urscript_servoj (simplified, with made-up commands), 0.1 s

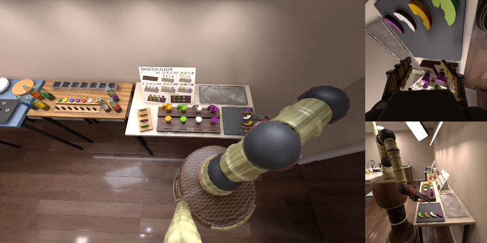R joints 79 16 69 75 63 49 -8, 303 -404 112, 64 22 -73, -66 64 -39, 87. Torso joints 424. Camera 31 161 1035, 41 -16 -90, -37 -93 0
servoj([1.3728, 0.2727, 1.2063, 1.3043, 1.1077, 0.8560, -0.1315])
rq_move(88)
set_torso([0.424])

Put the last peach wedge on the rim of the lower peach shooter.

servoj([1.4544, 0.3245, 1.2190, 1.2872, 1.2902, 0.8806, -0.0293])
